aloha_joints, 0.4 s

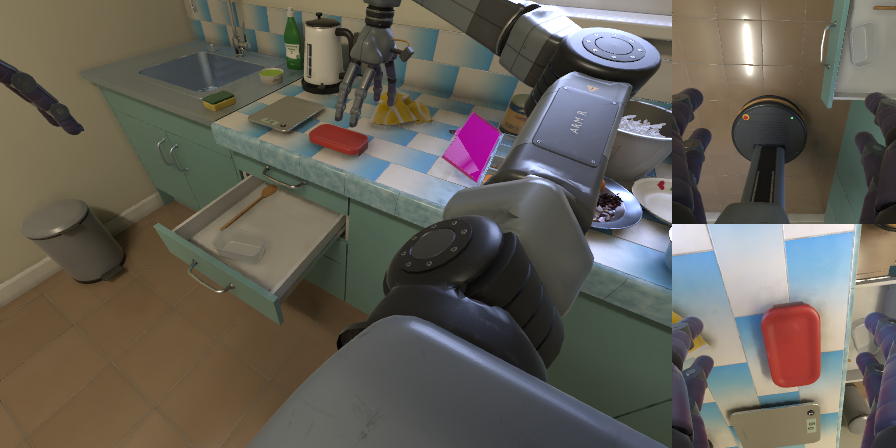R joints 47 106 -40 71 -78 99 67, 424 -734 427, 5 5 -100, 10 99 6, 151, tips 22 -87 176, 22 87 176, -22 87 176, -22 -87 176. L joints 131 4 -116 55 -45 98 -45, 609 -99 568, 0 0 -100, 0 -100 0, 151, tips 22 88 176, 22 -88 176, -22 -88 176, -22 88 176. Torso joints 440. Camera 94 -69 748, 38 -59 -71, -84 -54 0
[2.285, 0.065, -2.024, 0.963, -0.782, 1.703, -0.787, 1.00, 0.022, 0.088, 0.176, 0.022, -0.088, 0.176, -0.022, -0.088, 0.176, -0.022, 0.088, 0.176, 0.815, 1.848, -0.701, 1.244, -1.363, 1.736, 1.173, 1.00, 0.022, -0.087, 0.176, 0.022, 0.087, 0.176, -0.022, 0.087, 0.176, -0.022, -0.087, 0.176, 0.440]

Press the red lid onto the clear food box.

[2.283, 0.066, -2.025, 0.967, -0.782, 1.700, -0.786, 1.00, 0.022, 0.088, 0.176, 0.022, -0.088, 0.176, -0.022, -0.088, 0.176, -0.022, 0.088, 0.176, 1.026, 1.697, -0.810, 1.191, -1.545, 1.797, 1.164, 1.00, 0.022, -0.087, 0.176, 0.022, 0.087, 0.176, -0.022, 0.087, 0.176, -0.022, -0.087, 0.176, 0.442]
